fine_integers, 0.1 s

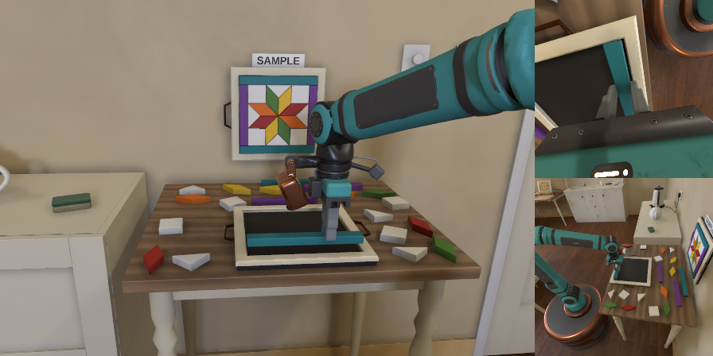R 504 -13 65, 0 0 -100, -94 33 0, 24. Base. Camera -121 414 424, 86 -40 -31, -41 -91 1
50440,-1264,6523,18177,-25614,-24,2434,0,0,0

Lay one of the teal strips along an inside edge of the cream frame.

50358,-1368,6438,18265,-25567,-51,120,2,-3,-1
